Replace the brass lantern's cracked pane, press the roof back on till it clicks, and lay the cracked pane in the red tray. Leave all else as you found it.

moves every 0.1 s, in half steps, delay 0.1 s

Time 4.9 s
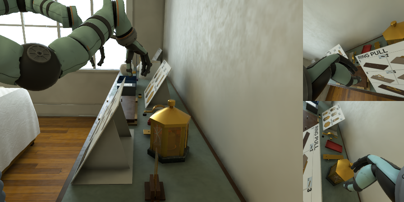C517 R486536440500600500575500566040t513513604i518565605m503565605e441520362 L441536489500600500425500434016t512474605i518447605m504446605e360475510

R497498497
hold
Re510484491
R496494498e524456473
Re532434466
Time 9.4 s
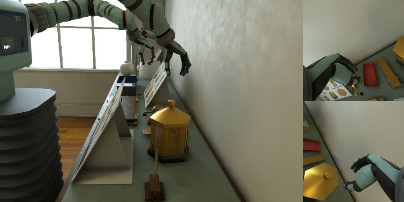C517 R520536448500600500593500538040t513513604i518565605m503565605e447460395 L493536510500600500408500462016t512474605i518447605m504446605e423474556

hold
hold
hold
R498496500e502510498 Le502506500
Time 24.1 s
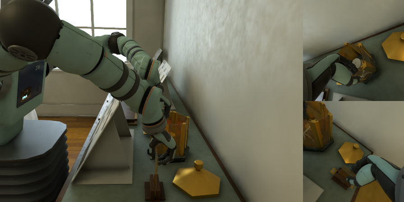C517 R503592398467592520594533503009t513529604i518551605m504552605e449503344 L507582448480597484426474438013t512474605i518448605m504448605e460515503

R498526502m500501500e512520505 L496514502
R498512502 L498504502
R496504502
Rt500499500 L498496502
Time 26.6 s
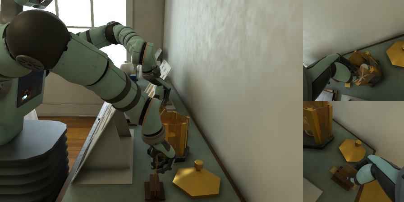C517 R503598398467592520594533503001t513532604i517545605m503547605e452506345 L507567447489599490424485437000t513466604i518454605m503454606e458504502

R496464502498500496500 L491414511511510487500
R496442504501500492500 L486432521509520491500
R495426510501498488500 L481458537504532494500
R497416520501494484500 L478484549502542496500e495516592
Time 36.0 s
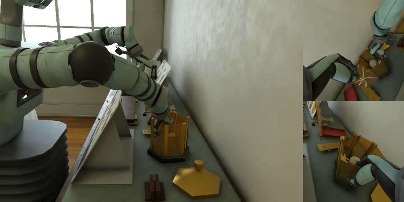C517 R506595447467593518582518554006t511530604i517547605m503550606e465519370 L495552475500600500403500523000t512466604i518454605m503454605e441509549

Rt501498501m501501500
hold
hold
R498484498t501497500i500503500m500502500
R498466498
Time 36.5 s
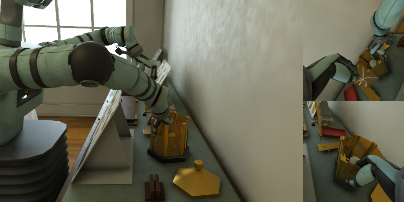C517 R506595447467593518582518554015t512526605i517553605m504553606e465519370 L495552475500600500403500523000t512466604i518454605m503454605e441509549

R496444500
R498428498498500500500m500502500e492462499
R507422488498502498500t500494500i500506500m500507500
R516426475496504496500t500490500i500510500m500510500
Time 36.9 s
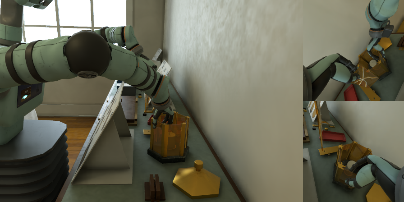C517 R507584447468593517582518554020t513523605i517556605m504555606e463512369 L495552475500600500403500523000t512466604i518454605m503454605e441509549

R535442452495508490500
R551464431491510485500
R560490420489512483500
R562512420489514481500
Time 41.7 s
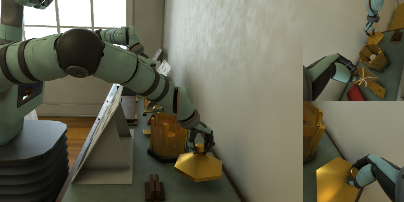C517 R537590411500600500595500530017t513525604i518555605m503554604e462512363 L494552489500600500408500538000t512466604i518454605m503454605e430512559

R489394515e486454503 L498496530500510500500e487506509
R488404523e487456513 L499496514500506500500e494504506
R483418537500500500500
R474446558
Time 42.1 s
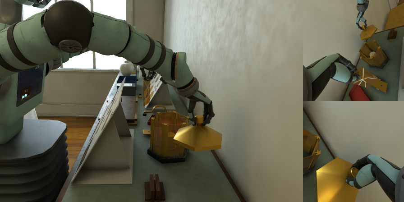C517 R535567416500600500595500530016t512525604i518555605m503554604e458501363 L494551497500600500412500547000t512467605i517455605m503454605e425513564

R466466576
R461484589t503512497m500498500
R459492595
R457496597e503488574
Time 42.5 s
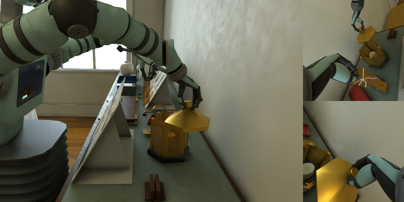C517 R528561434500600500595500530016t513525604i518555605m503553605e457495372 L494551497500600500412500547000t512467605i517455605m503454605e425514564

R457496593e499490572
R462498579e500498562
R471502562e500502556
R481504537e503508538
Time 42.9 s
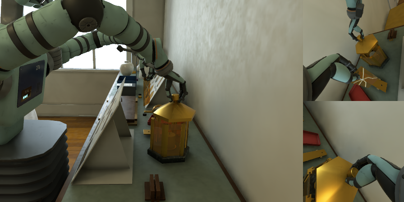C517 R520562454500600500595500530016t514525604i518555605m503553605e457492387 L494551497500600500412500547000t512467605i517455605m503454605e425514564

R489502515
R494500504
hold
hold
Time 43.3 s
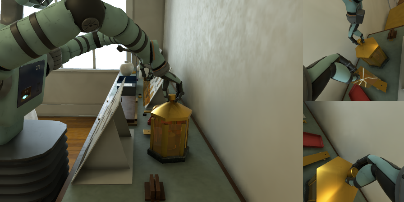C517 R518563458500600500595500530016t514525604i518555605m503553605e457492392 L494551497500600500412500547000t512467605i517455605m503454605e425514564

hold
hold
hold
R498496496
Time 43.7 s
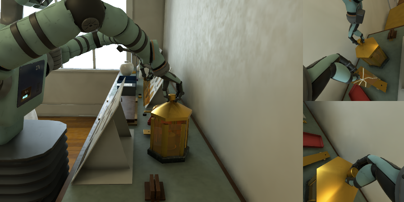C517 R518563458500600500595500530016t514525604i518555605m503553605e457492392 L494551497500600500412500547000t512467605i517455605m503454605e425514564

hold
hold
hold
R494502496500498502500
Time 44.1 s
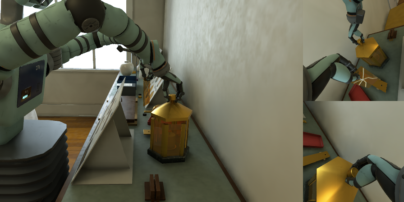C517 R519563458500600500595500530016t514525604i518555605m503553605e457492392 L494551497500600500412500547000t512467605i517455605m503454605e425514564

R494508494500498504500
R494514494500498504500
R494518494
R496520496502500502500
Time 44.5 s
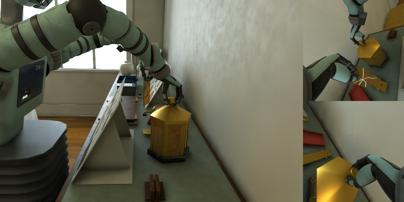C517 R518566457498600500595502532016t514525604i518555605m503553605e458494391 L494551497500600500412500547000t512467605i517455605m503454605e425514564

R496518498 L496496498
R496516498
R496520498 Lt500495499m501501500
R496520498t500511496i499492498m500498499
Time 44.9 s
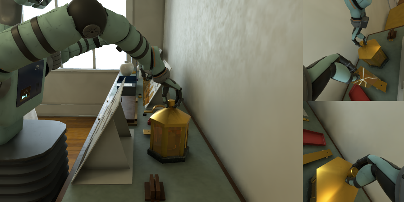C517 R518569457498600501595502531016t514526604i518555605m503553604e459496391 L493551497500600500412500547000t512467605i517455605m503454605e425514564

hold
hold
R496518496
hold
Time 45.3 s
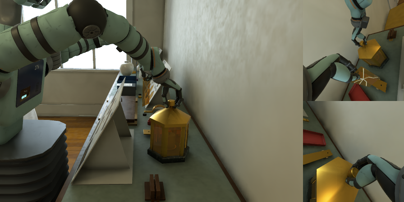C517 R518569457498600502595501531016t513525604i517555604m503552604e459496391 L493551497500600500412500547000t512467605i517455605m504454606e425514563

R496510496
R496502496
R496494496
R496488496
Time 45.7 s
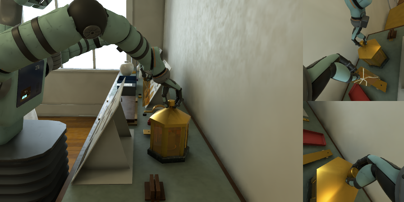C517 R518569457497600501595502531016t513525604i517555604m503552604e459496391 L494552497500600500412500547000t512467605i517455605m504454606e425514563

R496486496
hold
hold
hold
R496494498t501509498i500493499 L503504512502498502500
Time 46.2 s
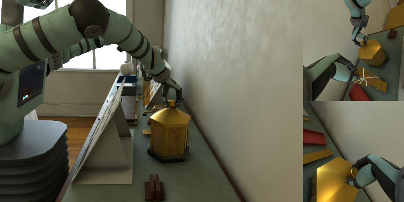C517 R518568457496600501595503531017t513525604i518556605m503553604e459495391 L494552497500600500412500547000t512467605i517455605m504454606e425514564

R496500498t500503500i500497500m500499500 L512514531502494504500
Rt500499500i500501500m500501500 L524526556504488506500
Rt500499500i500502500 L535536577505484510500
R496498498t500498500i500502500m500502500 L542542587507482513500
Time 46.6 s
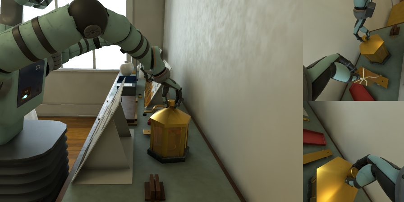C517 R518568457497600501595503531018t513524604i518556605m503553605e459496391 L497555504496600501410496542000t512467605i517455605m504454606e424515565

R496494496t500498500i500503500m500503500 L544544591507482513500
R498482496t500494500i500506500m500508500 L542544591505482510500
R498466498t500498500i500502500m500504500 L538540583505484510500
R496444498t500493500i500507500m500508500 L527528564505488508500
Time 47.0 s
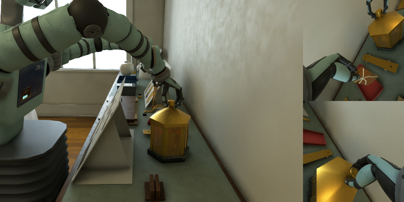C517 R518567457497600501595503531025t513521604i518561605m503558605e458495390 L507565525486599503406486530000t512467605i517455605m504454606e425519565

R496424498t500489500i500510500m500511500e486474499 L515516539504492504500
R496408496498500498500t500484500i500514500m500514500 L507506519
R494396498498500496500i500509500 Li500503499m500503498
R496394498
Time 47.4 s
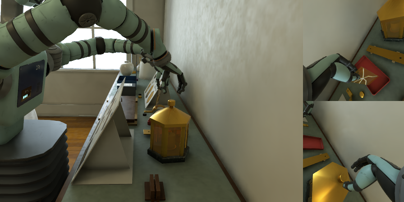C517 R518552457498600500595502531047t513511604i518571605m503570605e455489389 L511571535481598504405481523000t512467605i517455605m504454606e427522564

R498400498500500498500
R498424498
R498452498500500498500
R498474498
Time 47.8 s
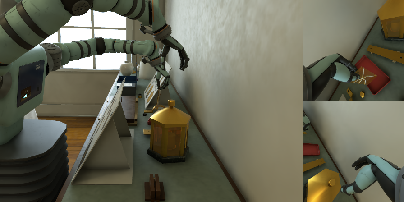C517 R518531457499600500595501531059t513504604i518575605m503575605e451483389 L511571535482598505405481523000t512467605i518455605m504454605e428522564

hold
hold
hold
Lt501494498m500502500
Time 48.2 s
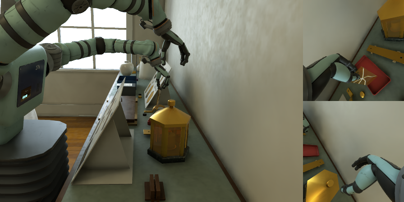C517 R518528457500600500595500531059t513504604i518575605m503575605e451483389 L511571535482598505405481523000t512467605i518455605m504454605e428522564

hold
L498494496
hold
hold
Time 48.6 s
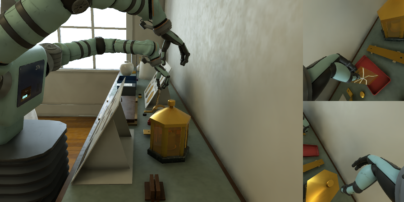C517 R518528457500600500595500531059t513504604i518575605m503575605e451483389 L511570535482598505405481523000t512466605i518454605m504454606e428522564

hold
R496496498 L492510501
L488526503500498500500
L486544505
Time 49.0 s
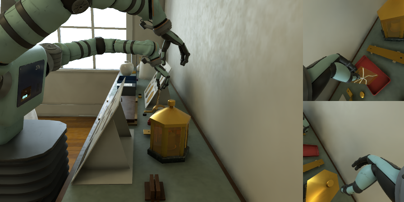C517 R518528457500600500595500531059t513504604i518575605m503575605e451483389 L511572535482598505405481523000t513466605i518454605m504454606e427522564

L486558505
L488558503
L494550500e506518498
L506538496e517516491
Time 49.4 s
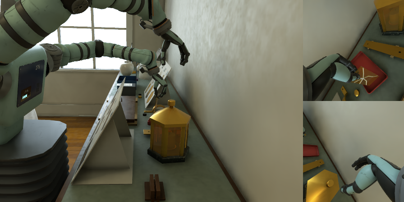C517 R518528457500600500595500531059t513504604i518575605m503575605e451483389 L508584536481598504404481522000t513466605i518454605m504454606e426527565

L519526493
L533520488
L547520485
L551524486
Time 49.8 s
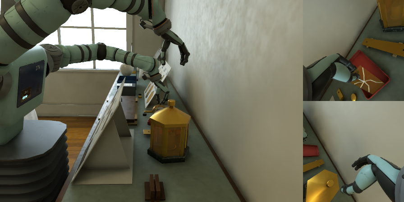C517 R518528457500600500595500531059t513504604i518575605m503575605e451483389 L513591535481598504405481523000t513466605i518454605m504454606e430530563

L549530485
L545536485
L539540487t501496499m500504498
L531540490
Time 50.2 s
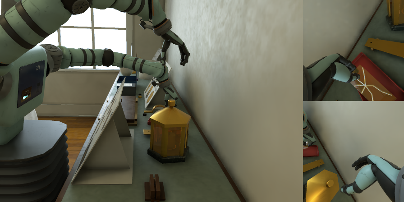C517 R518528457500600500595500531059t513504604i518575605m503575605e451483389 L524599533480598504405480523001t513466605i518452606m504453606e440537554

L523540492
L517538493
L512534495
L506526496t501492497m500506496
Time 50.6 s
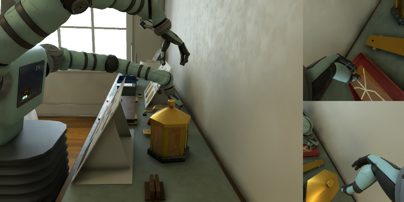C517 R518528457500600500595500531059t513504604i518575605m503575605e451483389 L530607531480598504405480523007t512468605i518448607m504451608e446544546

L502516498t501491497m500506496
Lt501496498i500505497m500503496
L498498498t500510501i500491500m500491500
Lt500518501i500485501m500485501
